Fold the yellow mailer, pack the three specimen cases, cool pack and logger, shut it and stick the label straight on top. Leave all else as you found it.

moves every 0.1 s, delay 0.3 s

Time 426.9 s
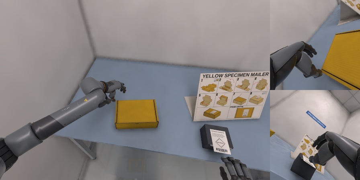C550 R596653274515549586507413548035t517521624i526572625m506573625r485573621e625575220 L476649362508599511440514422060t516492624i527415625m506415625r484415621e401600268 E500550

R501510506
hold
hold
hold
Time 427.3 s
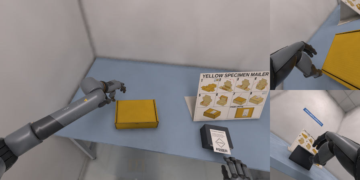C551 R602665278517546587509411546035t517521624i526572625m506573625r485573621e621584221 L476649362508599511440514422060t516492624i527415625m506415625r484415621e401600268 E500550

hold
R504501515t500506500i500495500m500495500r501494500 Lt500495500i500503500m500505500r500505500
R506502529
R506501528t500505500i500495500m500495500r501494500 Lt500495500i500503500m500505500r500505500
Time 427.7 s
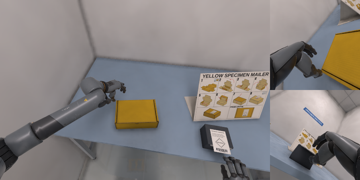C550 R602665279517547587509412546035t517521624i526572625m506573625r485573621e621584221 L476649362508599511440514422060t516492624i527415625m506415625r484415621e401600268 E500550

R504500519t500504500i500495500m500495500r501494500 Lt500496500i500504500m500505500r500505500
R503500514t500504500i500495500m500495500r501494500 Lt500496500i500504500m500505500r500505500
R502500512t500504500i500495500m500495500r501494500 Lt500496500i500505500m500505500r500505500
R501500508t500505500i500495500m500495500r501494500 Lt500496500i500505500m500505500r500505500
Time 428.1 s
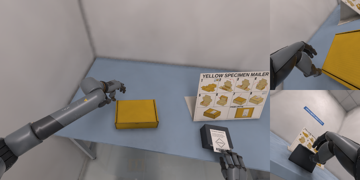C551 R604666288517547587509412546024t517527624i525567625m506567625r486566621e622584224 L476649362508599511440514422051t516487624i527418625m506420625r484420621e401600268 E500550

Rt500505500i500495500m500495500r501494499 Lt500496500i499506500m500505500r500505500
Rt500505500i499495500m500495500r501494499 Lt500496500i499506499m500505500r500505500
Rt500505500i499494500m500495500r501494500 Lt500496500i499507499m500505500r500505500
Rt500505500i499494500m500495500 Lt500496500i499506500m500505500r500505500
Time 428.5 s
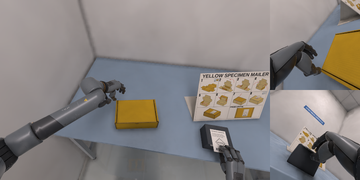C551 R605666293517547587509412546012t517532624i525561625m506561625r486558621e622585226 L476649362508599511440514422040t517482624i526424625m506427625r485426621e401600268 E500550

Rt500505500i499494500m500495500r500498500 Lt500496500m500505500r500505500
Rt500503499i500497499m500499499 Lt500496500i500504500m500505500r500505500
Rt501508497i500495497m500499498r500497499 Lt500495500i499506500m500505500r500505500
Rt501512495i499493496m500498498 Lt500495500m500505500r500505500
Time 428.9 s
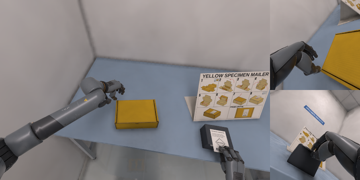C550 R605666293517547587509412546002t517537624i524555626m506555625r487552622e622585226 L476649362508599511440514422028t517477624i525432625m506433625r486433621e401600268 E500550

R500500499t501512495i499492496m500497498r500497499 Lt500495500i499505500m500505500r500505500
R500498497t501511496 Lt500495500i499506500m500505500r500505500
R499497494m500497499r500496498 Lt500495500i499506500m500505500r500505500
R498494490 Lt500495500i499506500m500505500r500505500
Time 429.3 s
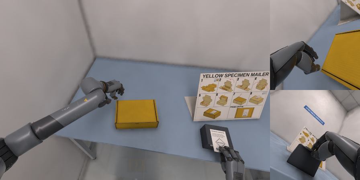C551 R605666293517547587509412546000t517540623i524554625m506555624r487552621e622584225 L476649362508599511440514422016t517472624i525438625m506440625r486439621e401600268 E500550

R497491485 Lt500495500i499506500m500505500r500505500
R496488483r500499499 Lt500495500r500504500
R496486481 Lt500495500i500503499
R496487482 Lt500495500
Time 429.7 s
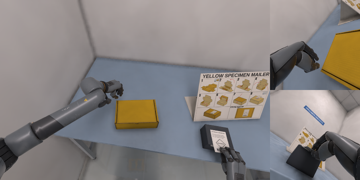C551 R604664290517547586509412546000t517540623i524553624m506554624r487550620e623582224 L476650362508599511440514422004t517466624i524445625m506446625r487445621e401600268 E500550

R497488484 Lt500498499i500502499m500501499
R497489486 Lt501494498i500504499m500502499
R497488487 Lt501490496i499507497m500504498
R498485490 Lt501491497m500503499
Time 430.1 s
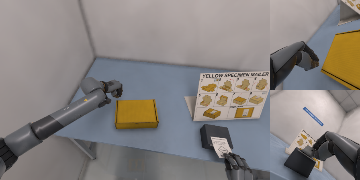C551 R603658282517547586509412546000t517541622i524553624m506554624r487550620e624577222 L476649362508599511440514422000t517461624i524448625m506448625r487448621e401600268 E500550

R499481493 Lt501498499i500502499m500501500
R499480494
R499480495
R499481499
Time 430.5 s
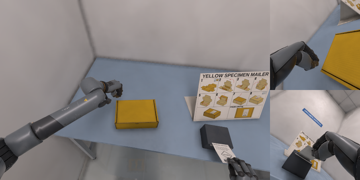C550 R602652277517547586509412546000t517541622i524553624m506554624r487550620e626571221 L476649362508599511440514422000t516459623i524449624m506450624r487448621e401600268 E500550

R500483504
R501483506
R501484506
R501490504
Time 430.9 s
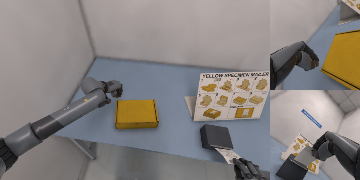C550 R601643276517547586509412546000t517541622i524553624m506554624r487550620e628564222 L476649362508599511440514422000t517460623i524449624m506450624r487448621e401600268 E500550

Rt502508497m500496498r500501501
hold
hold
R484497514499498500500
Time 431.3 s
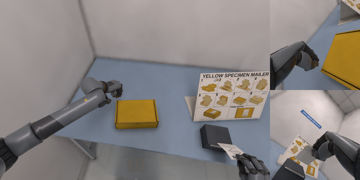C551 R602638278517547586509412546000t517541622i524553624m506554624r487550620e629559224 L476649362508599511440514422000t517460623i524449624m506450624r487448621e401600268 E500550

R467495528498497500500
R460494533498497501500e500509509
R460494532497497501500e500510511
R461493532497497500500
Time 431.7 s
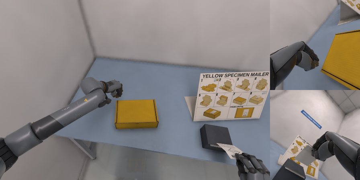C550 R595637284516548586508412547000t517541622i524553624m506554624r487551621e628561225 L476649362508599511440514422000t517460623i524449624m506450624r487448621e401600268 E500550

R461493533497497500500
R461494533497497501500
R461494533497497501500
R461494533497497501500
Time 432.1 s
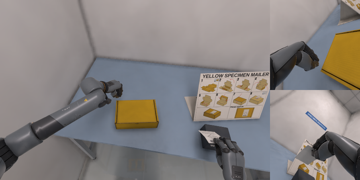C551 R578635298512552585506414551000t517541622i524553624m506554624r487551621e628566229 L476649362508599511440514422000t517460623i524449624m506450624r487448621e401600268 E500550

R460493533498497501500
R460494532498497500500
R460495532497496500500
R460497530497496501500e484530520
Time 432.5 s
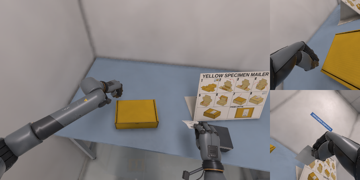C551 R561632312508555583505416555000t517541622i524553624m506554624r487551621e625578233 L476649362508599511440514422000t517460623i524449624m506450624r487448621e401600268 E500550

R458499529497497501500e480533522
R457501528497497500500e476534522
R456502526497497500500e472533522
R455504524497498500500e469531523
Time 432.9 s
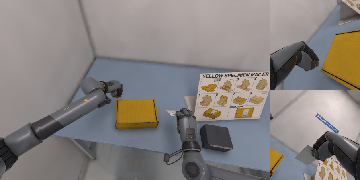C551 R542631325504558581503419558000t517541622i524553624m506554624r487551621e618592240 L476649362508599511440514422000t517460623i524449624m506450624r487448621e401600268 E500550

R454506522497498501500e466528523
R454508521498497501500e464525523
R454508521498497500500e463521523
R454508521497498500500e462518523
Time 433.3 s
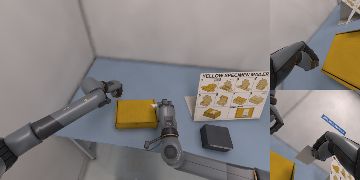C551 R525632335502561579501421561000t517541622i524553624m506554624r487551621e604606250 L476649362508599511440514422000t517460623i524449624m506450624r487448621e401600268 E500550

R457507519497498500500
R473504512498498500500
R491501504
hold
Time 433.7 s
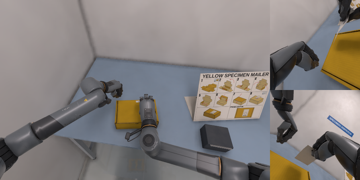C551 R503636344499564577499423564000t517541622i524553624m506554624r487551621e587614260 L476650362508599511440514422000t517460623i524449624m506450624r487448621e401600268 E500550

hold
hold
R503510500
R505520501500501500500
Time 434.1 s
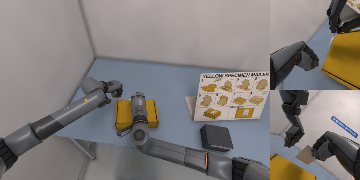C551 R500636346498564577498423564000t517541622i524553624m506554624r487551621e585614261 L476649362508599511440514422000t517460623i524449624m506450624r487448621e401600268 E500550

R504520500
R501516498
R500515493
R500514488
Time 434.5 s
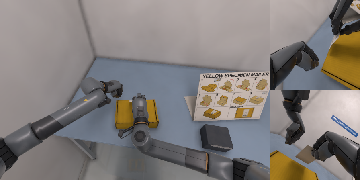C551 R502641346499564577499423564000t517541622i524553624m506554624r487551621e585615260 L476649362508599511440514422000t517460623i524449624m506450624r487448621e401600268 E500550

R500514487
R500515488
R500515489
R500515491
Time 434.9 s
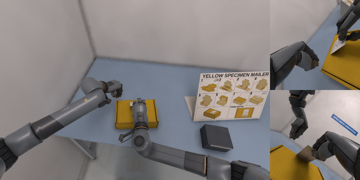C551 R502648342499564577499423564000t517541622i524553624m506554624r487551621e585616258 L476649362508599511440514422000t517460623i524449624m506450624r487448621e401600268 E500550

R500518492e498501500
R500518493
R500511497
hold
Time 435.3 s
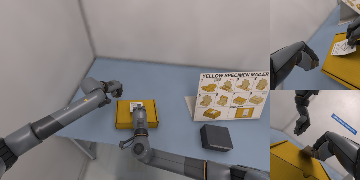C551 R502654338499564577499423564000t517541622i524553624m506554624r487551621e584617256 L476649362508599511440514422000t517460623i524449624m506450624r487448621e401600268 E500550

hold
hold
L521500492500508500500
L541500485500515500500
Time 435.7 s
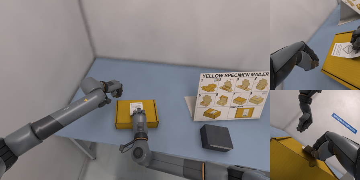C551 R502658337499564577499423564000t517541622i524553624m506554624r487551621e583617256 L476649362508599511440514422000t517460623i524449624m506450624r487448621e401600268 E500550

L550499482500518500500
R501500499 L548502482500518500500
L537515484500521500500
L523527487500522500500
